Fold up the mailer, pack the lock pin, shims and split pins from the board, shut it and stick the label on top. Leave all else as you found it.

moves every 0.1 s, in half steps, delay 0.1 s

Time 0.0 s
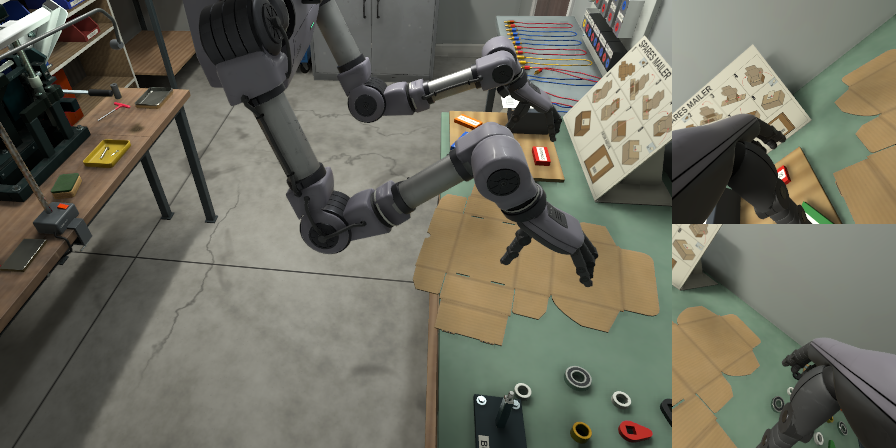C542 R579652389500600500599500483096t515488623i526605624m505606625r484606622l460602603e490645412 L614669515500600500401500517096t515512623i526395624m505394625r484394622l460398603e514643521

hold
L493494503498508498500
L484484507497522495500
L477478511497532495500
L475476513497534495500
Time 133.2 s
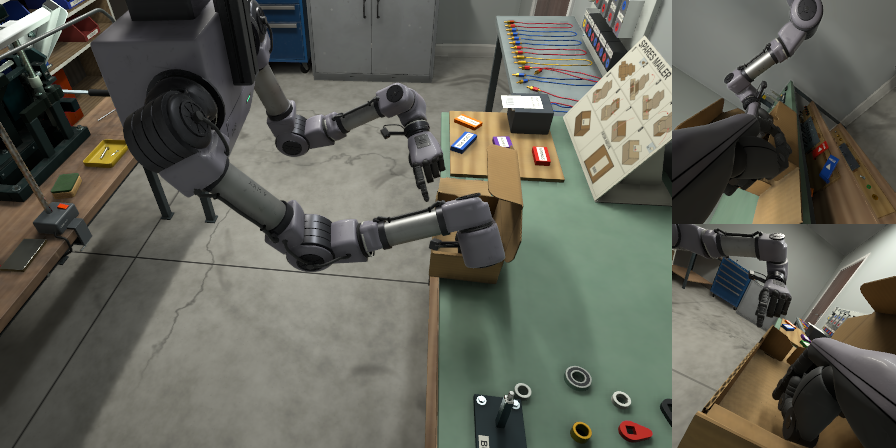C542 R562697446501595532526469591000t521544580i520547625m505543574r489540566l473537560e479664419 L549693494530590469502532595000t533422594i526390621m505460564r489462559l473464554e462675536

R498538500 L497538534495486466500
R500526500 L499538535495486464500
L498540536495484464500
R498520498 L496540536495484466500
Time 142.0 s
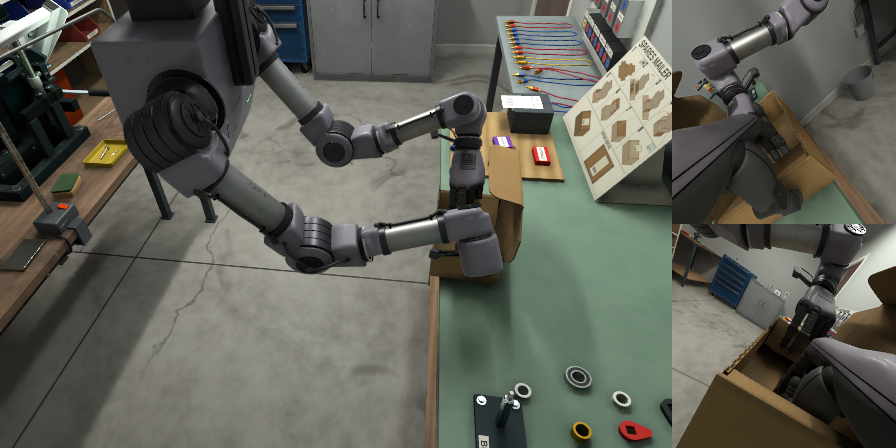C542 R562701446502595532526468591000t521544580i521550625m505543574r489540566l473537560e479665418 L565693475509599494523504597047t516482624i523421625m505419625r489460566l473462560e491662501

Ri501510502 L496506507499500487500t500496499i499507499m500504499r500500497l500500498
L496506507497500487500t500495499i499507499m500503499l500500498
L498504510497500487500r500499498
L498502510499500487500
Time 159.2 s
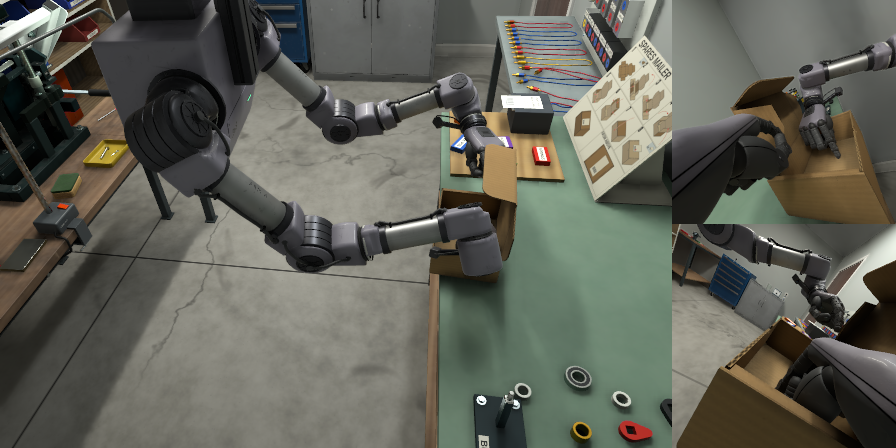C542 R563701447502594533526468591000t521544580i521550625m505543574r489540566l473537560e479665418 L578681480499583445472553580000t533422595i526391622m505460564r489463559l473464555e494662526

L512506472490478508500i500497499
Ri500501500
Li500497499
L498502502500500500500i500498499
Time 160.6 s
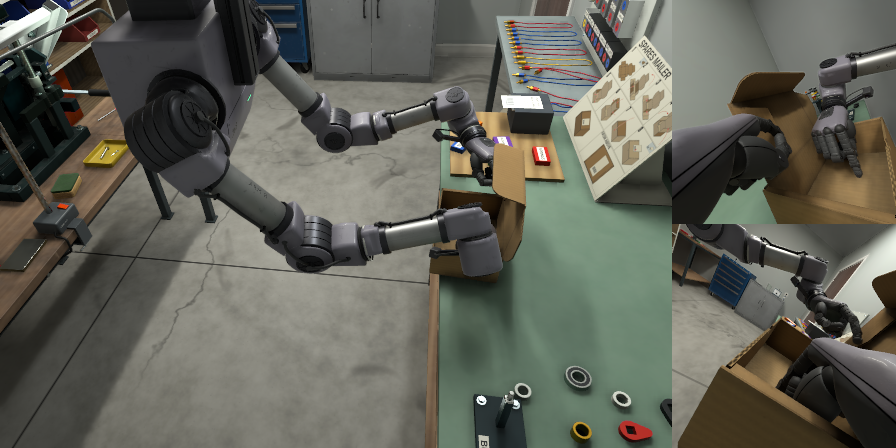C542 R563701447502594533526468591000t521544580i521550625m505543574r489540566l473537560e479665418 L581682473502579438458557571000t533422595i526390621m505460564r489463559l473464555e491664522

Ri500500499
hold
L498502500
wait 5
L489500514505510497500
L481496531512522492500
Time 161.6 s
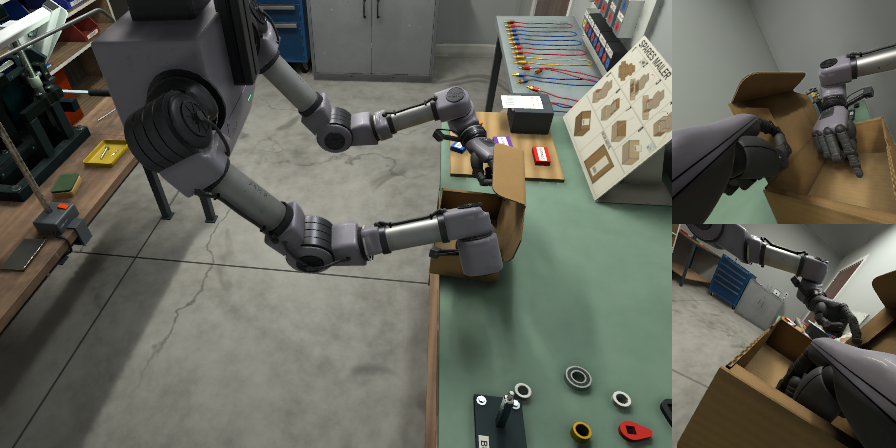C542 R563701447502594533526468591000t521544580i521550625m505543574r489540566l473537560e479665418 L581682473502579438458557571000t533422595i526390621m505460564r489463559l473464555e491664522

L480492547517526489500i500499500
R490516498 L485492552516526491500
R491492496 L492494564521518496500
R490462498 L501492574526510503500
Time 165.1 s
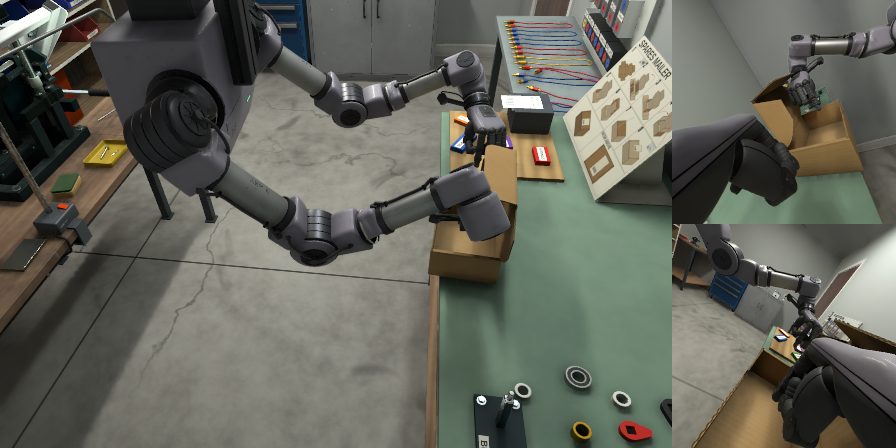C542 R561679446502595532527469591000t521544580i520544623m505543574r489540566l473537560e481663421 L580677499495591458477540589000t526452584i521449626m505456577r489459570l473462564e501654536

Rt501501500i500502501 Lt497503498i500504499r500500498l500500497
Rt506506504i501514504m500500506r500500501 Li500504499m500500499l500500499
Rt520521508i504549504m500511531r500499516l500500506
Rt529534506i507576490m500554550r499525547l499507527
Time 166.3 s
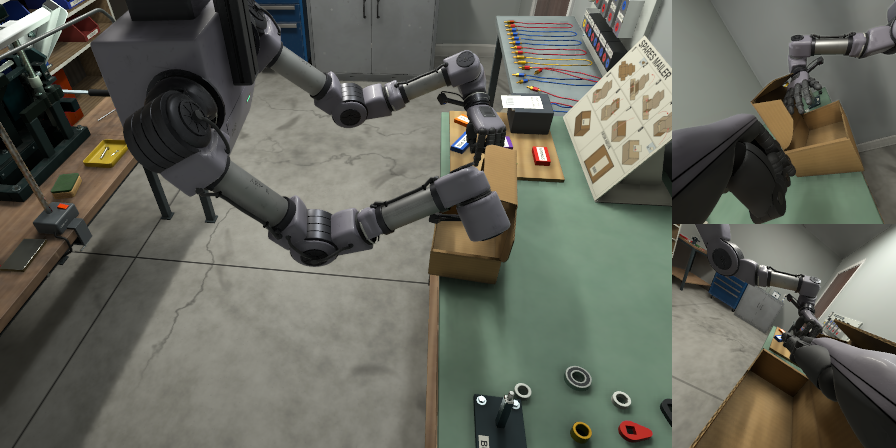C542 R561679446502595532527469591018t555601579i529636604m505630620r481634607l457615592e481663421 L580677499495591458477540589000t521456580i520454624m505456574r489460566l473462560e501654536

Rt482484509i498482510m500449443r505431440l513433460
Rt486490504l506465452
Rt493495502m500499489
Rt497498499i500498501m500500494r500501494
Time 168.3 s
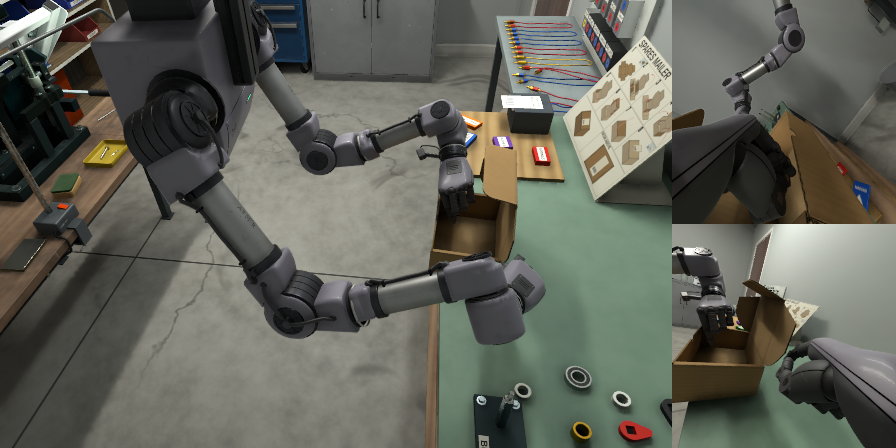C542 R570681401502588548574467558000t533578594i526610621m505540564r489538559l473537554e475662380 L561692461520589460529534589000t521456580i520454624m505456574r489460566l473462560e483668504

R498500500 L503536495503500513500
L502528502504500511500
L502524502502498509500
L500522502503498507500i500499501
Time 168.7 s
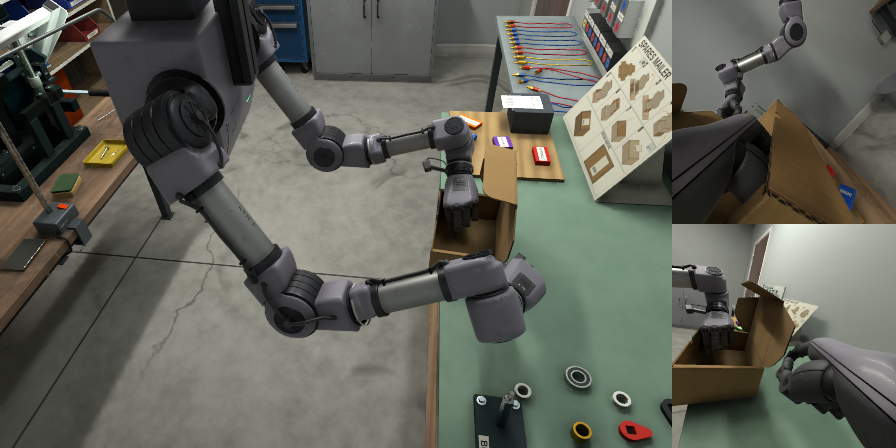C542 R570681401502588548574466558000t533578594i526610621m505540564r489538559l473537554e475662380 L562701459509592462526535590000t521456580i520453624m505456574r489460566l473462560e488665503

Li500499501
hold
Li500501500
hold
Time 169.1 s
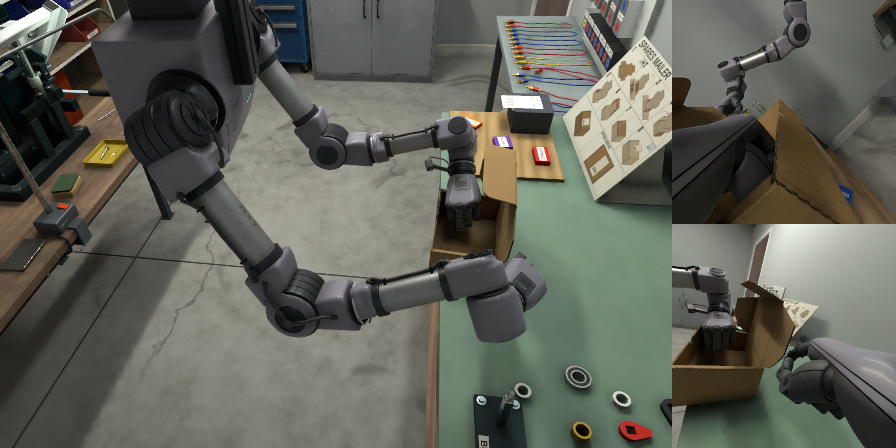C542 R570681401502588548574466558000t533578594i526610621m505540564r489538559l473537554e475662380 L562701459507592462525535590000t521456580i520452625m505456574r489460566l473462560e488664503

hold
Li500502499
R497500497
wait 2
Li500505498
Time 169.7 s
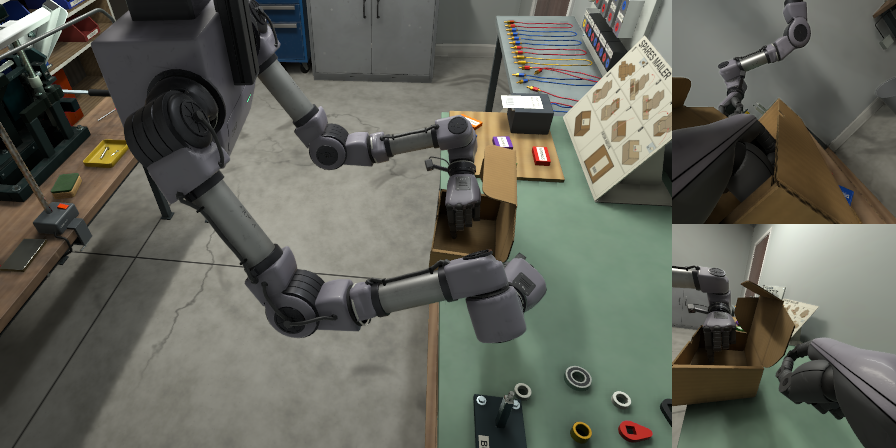C542 R570681401502588548574466558000t533578594i526610621m505540564r489538559l473537554e475662380 L562701459507592462525535590000t521456580i521452625m505456574r489460566l473462560e488664503

hold
R487500501
R472500506498500500500
R461502510497500495500 Li500505498
R459502512496498491500
R457500517492496488500 Li500503499
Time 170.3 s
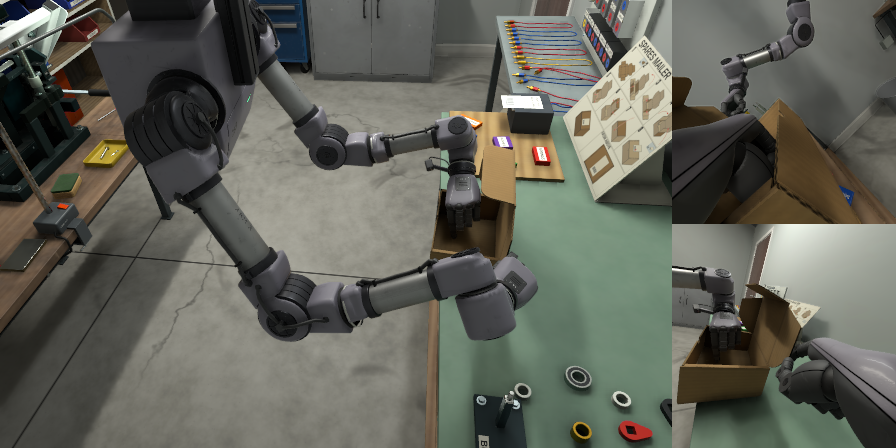C542 R565681402505588547574465558000t533578594i526610621m505540564r489538559l473537554e468666379 L562701459507592462525535590000t521456580i520452625m505456574r489460566l473462560e488664503

R457498528491494486500 Li500503499
R460496543491494484500 Li500504499
R472494553492492482500
R489496563496494481500 Li500503499
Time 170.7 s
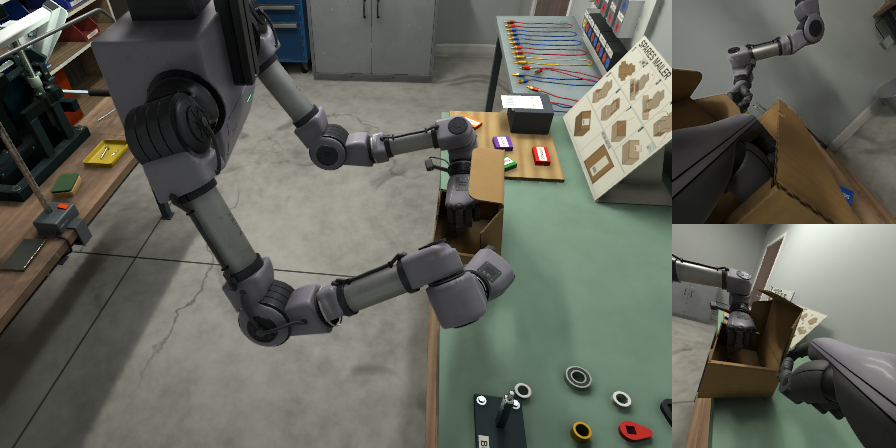C542 R558681406511590541569463562000t533578594i526609621m505540564r489538559l473537554e461670382 L562701459507592462525535590000t521456580i520453625m505456574r489460566l473462560e488664503

R506500569508498481500 Li500501499
R521506566518504483500
R530508560521512488500i500503499 Li500501500
R539510549520522494500
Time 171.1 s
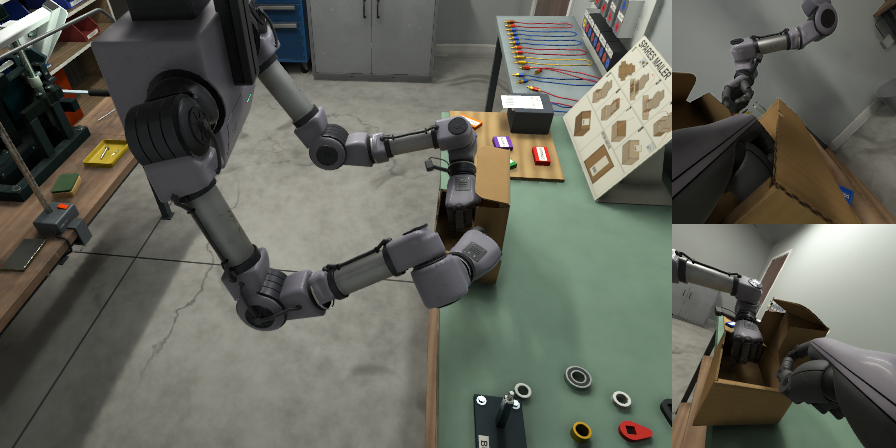C542 R559680419523586545563452561000t533578594i526608622m505540564r489538559l473537554e458674394 L562701459507592462525535590000t521456580i520454624m505456574r489460566l473462560e488664503

R543510538520528500500i500504499
R534508524518524502500
R516504510510514502500i500503499
Ri500503499
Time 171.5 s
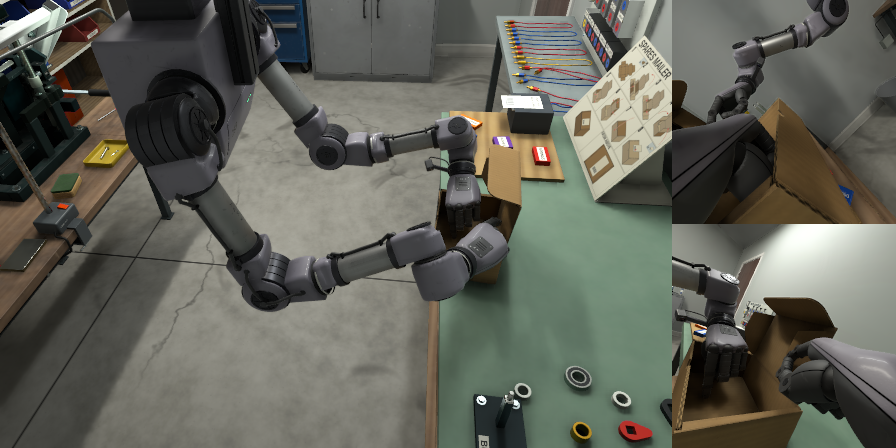C542 R568681428532579552571443542000t533578594i526610622m505540564r489538559l473537554e459675405 L562701459507592462524535590000t521456580i520452625m505456574r489460566l473462560e488664503

hold
R498500500
Ri500501499
hold
Ri500502499
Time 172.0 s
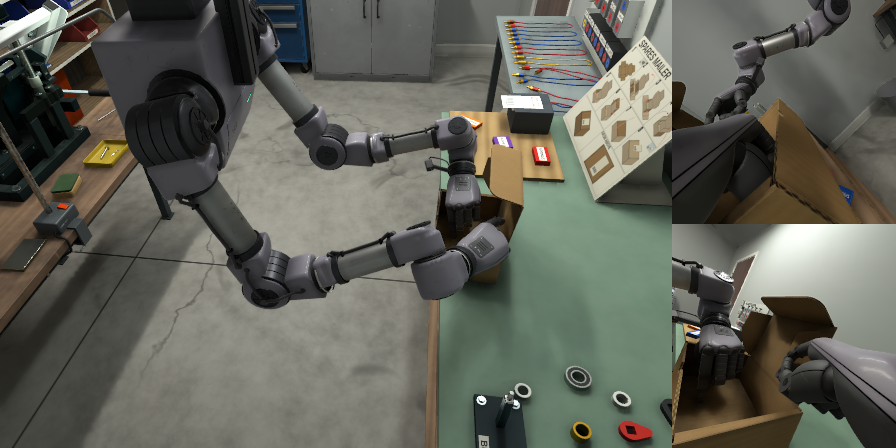C542 R568682428533579552572443540000t533578594i527611621m505540564r489538559l473537554e458675406 L562701459507592462524535590000t521456580i520453625m505456574r489460566l473462560e488664503

Ri500501499
Li500501500
hold
Ri500500501 Li500502499
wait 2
Li500501500
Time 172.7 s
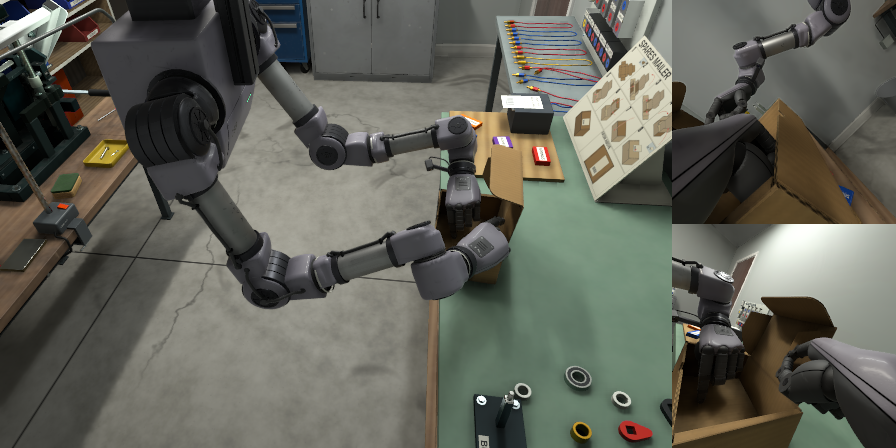C542 R568682428533579552572443540000t533578594i527611621m505540564r489538559l473537554e458675406 L562701459507592462525535590000t521456580i520452625m505456574r489460566l473462560e488664503

Ri500501499 Li500503499
Li500502499
Li500503499
Ri500499500 Li500504499
Li500503499
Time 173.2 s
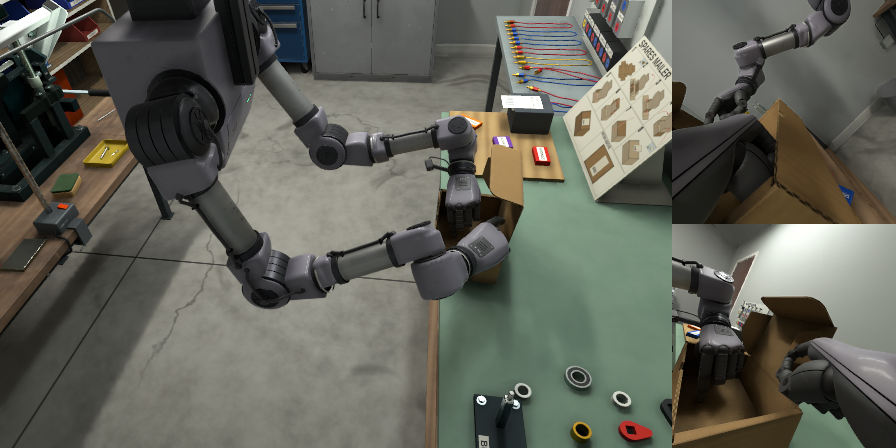C542 R568682428533579552572443540000t533578594i527611621m505540564r489538559l473537554e458675406 L562701459507592462525535590000t521456580i520452625m505456574r489460566l473462560e488664503

Li500504499
hold
hold
R482498490492488498500
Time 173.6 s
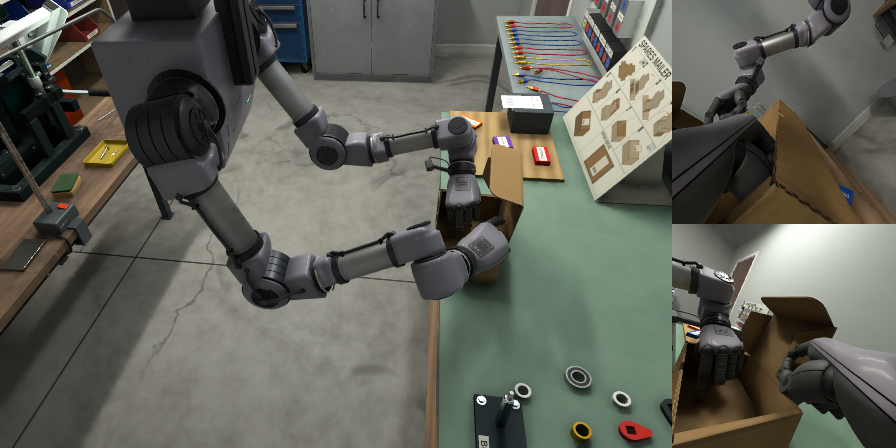C542 R568682428533579552572443540000t533578594i526610621m505540564r489538559l473537554e458675406 L562701459507592462525535590000t521456580i520453624m505456574r489460566l473462560e488664503

R466494478484476499500i500499500
R455492460477472501500
R454492447476476505500i500499501
R459492432479484510500i500499501
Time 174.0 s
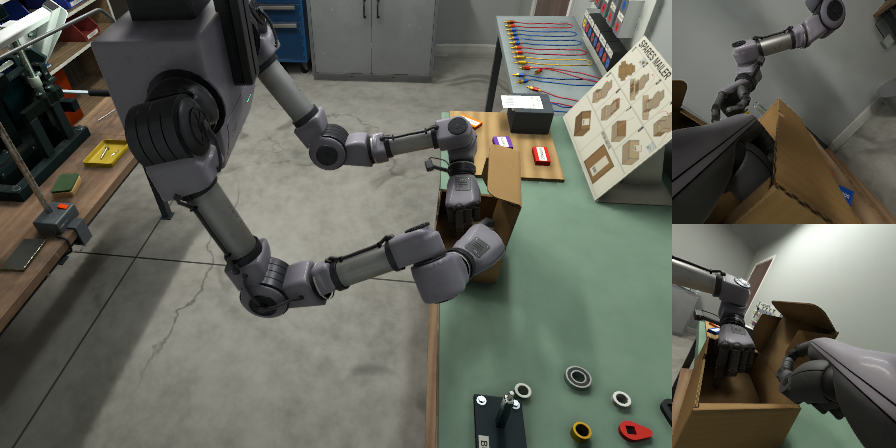C542 R562681424527583548565447554000t533578594i526609621m505540564r489538559l473537554e458675399 L562701459507592462524535590000t521456580i520453624m505456574r489460566l473462560e488664503

R467494425483492515500i500501500
R479496446487496512500 L496516501
L498514502
L510512500
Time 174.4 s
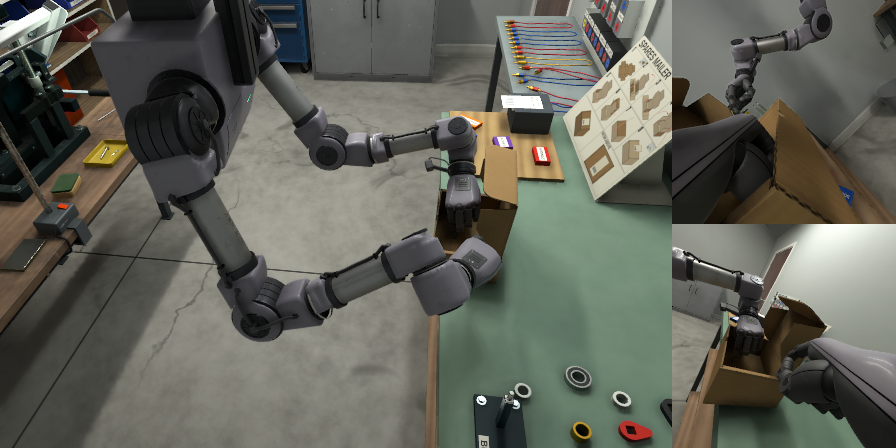C542 R556680410517591539564460565000t533578594i526610621m505540564r489538559l473537554e458672385 L562701459507592462524535590000t521456580i520454624m505456574r489460566l473462560e488665503

L523512497i500500501
L534512493i500501500
R502500498 L537514491
L535514491i500503499
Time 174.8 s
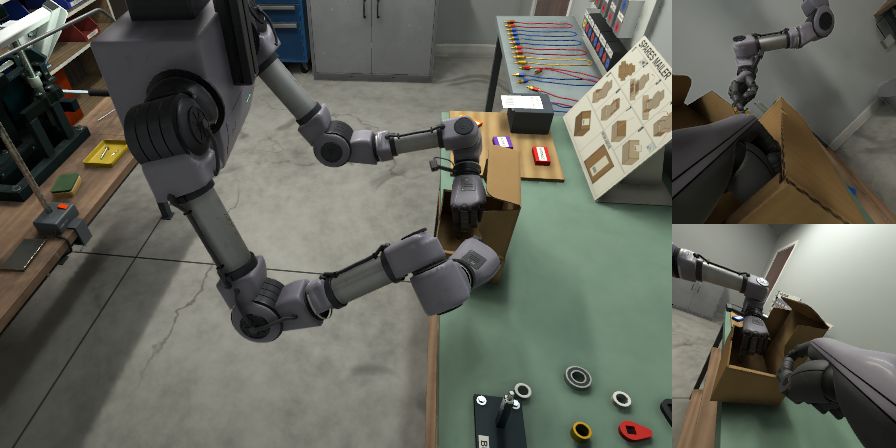C542 R555680410517591539564460566000t533578594i526610621m505540564r489538559l473537554e458672385 L567701458506592462525535590000t521456580i520452625m505456574r489460566l473462560e494660503

L532514493i500503499
L520514494
hold
hold
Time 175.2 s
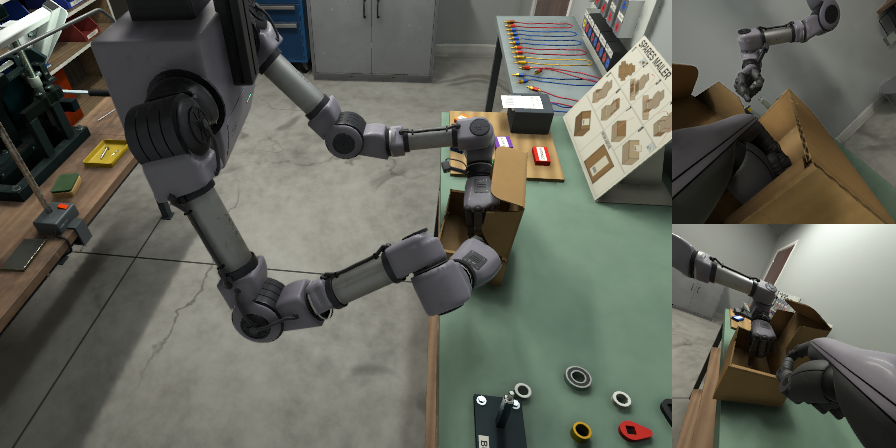C542 R555680410517591539564460566000t533578594i526610621m505540564r489538559l473537554e458672385 L572701457507592462524535590000t521456580i520453625m505456574r489460566l473462560e499656503

hold
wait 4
R468480514495498497500 L491496506501502496500
R435458525489496494500 L482478508498504489500
R418448531487496493500 L468460516496508479500
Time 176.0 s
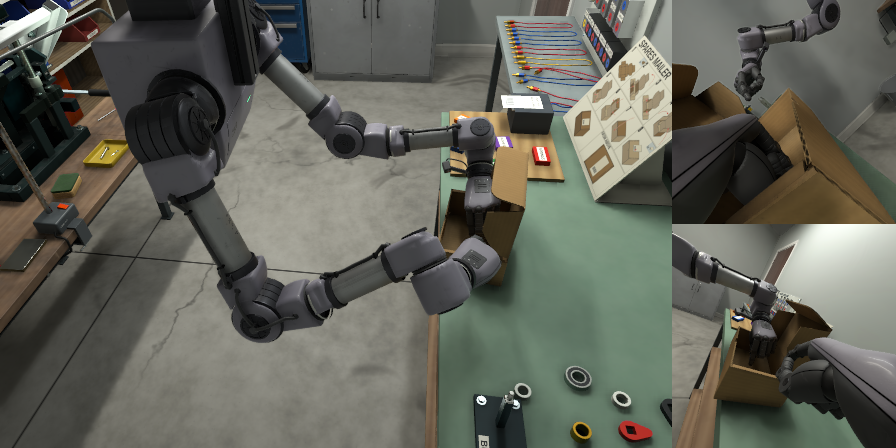C542 R554678411517591537563461566000t533578594i526610621m505540564r489538559l473537554e457673385 L572700457508592463525535590000t521456580i520454624m505456574r489460566l473462560e498657503

R420448530487496495500 L459452522493510474500i500499500
R428450530489496496500 L468442524494508478500
R437456527491494496500 L480432526497504487500
R462474516494496499500 L487428530497500493500
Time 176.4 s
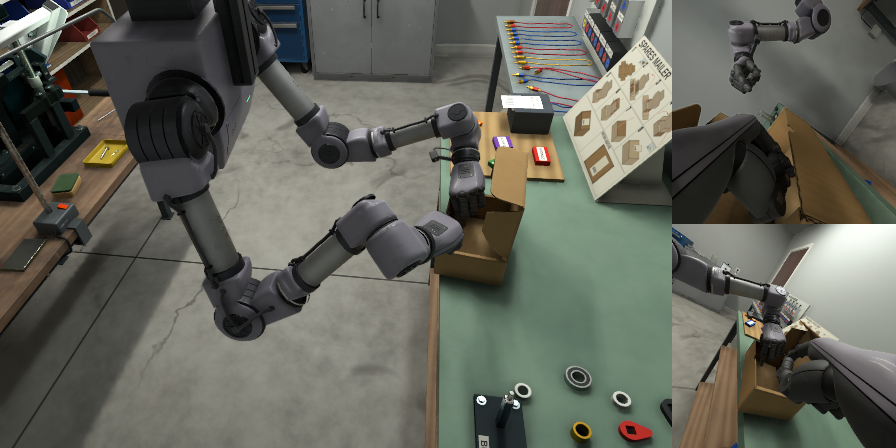C542 R538667417521593529560464571000t533578594i526610621m505540564r489538559l473537554e448676389 L566691460519589459535533588000t521456580i520455624m505456574r489460566l473462560e489664504

R485490505496498499500 L487432532498498500500
L490454537501486506500
L497474544502474511500
L498488549501468515500
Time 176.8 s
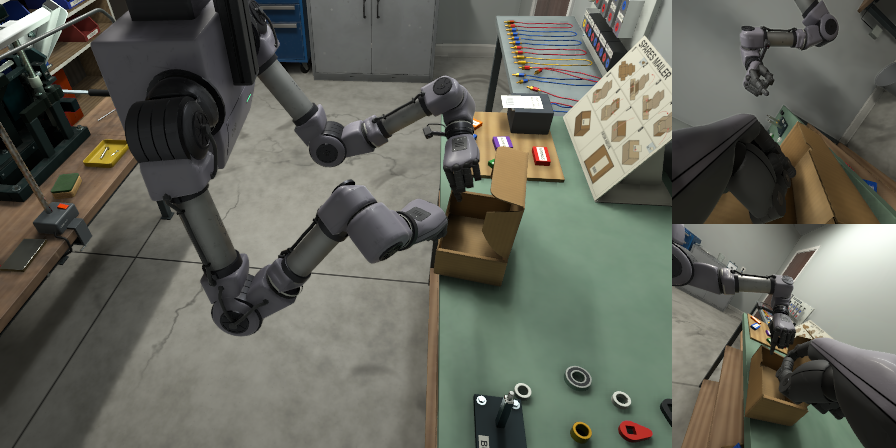C542 R533664419522594527558465574000t533578594i526610621m505540564r489538559l473537554e447677392 L563677467523588459532533589000t521456580i520455624m505456574r489460566l473462560e487666509

L500486549501464515500
R502500500 L498486547501466513500
L498486547503466513500
L498488549503464515500
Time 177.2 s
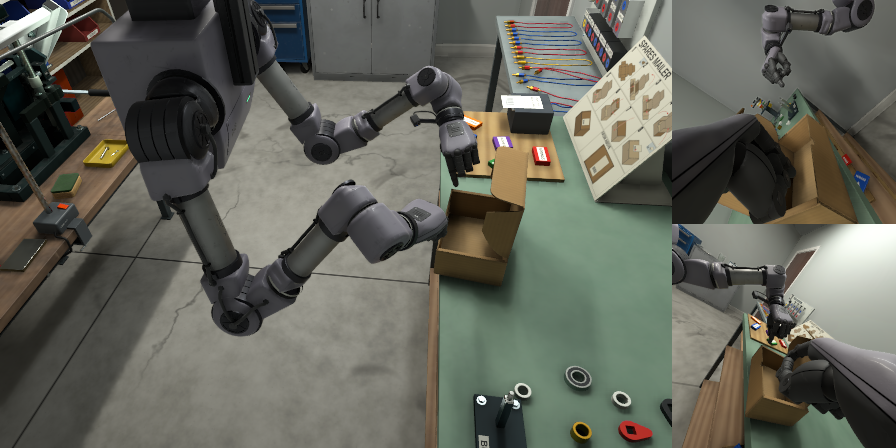C542 R533664419522594527558466574000t533578594i526610621m505540564r489538559l473537554e447677392 L563674477523591466507534594000t521457580i520455624m505456574r489460566l473462560e483669517

L500488549501464515500
L500488549501464513500
L500486549503466513500
L498486547503466513500
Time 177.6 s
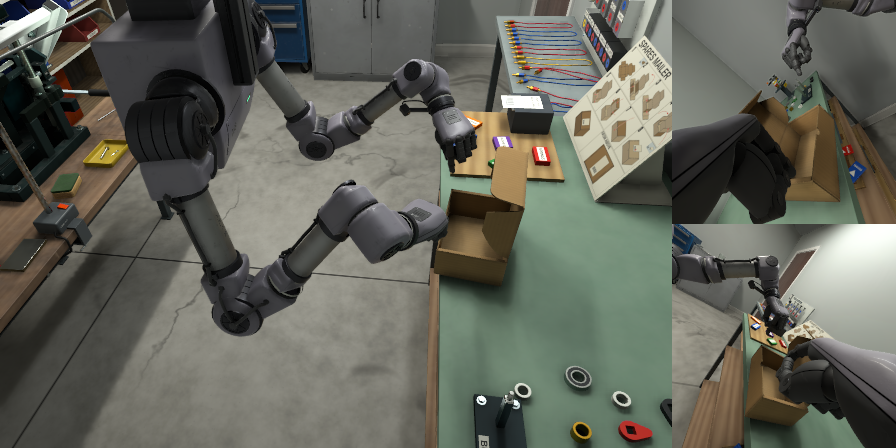C542 R533664419522594527558466574000t533578594i526610621m505540564r489538559l473537554e447677392 L563672488521594473480532593000t521457580i520455624m505456574r489460566l473462560e479671524

L500486549503464513500
L498486547503464513500
L498486547503466513500
L500486547501466513500
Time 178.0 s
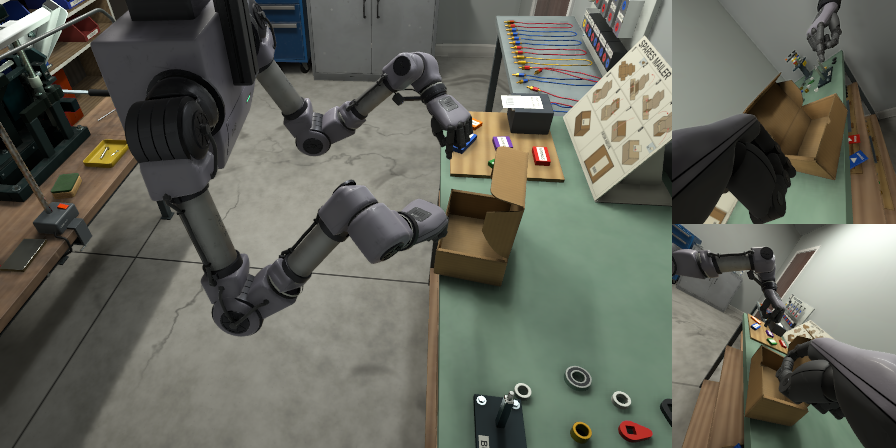C542 R533664419522594527558466574000t533578594i526610621m505540564r489538559l473537554e447677392 L562669498518596480454527585000t521457580i520455624m505456574r489460566l473462560e477671531

L501488545501466513500
L500492531502478509500
hold
hold
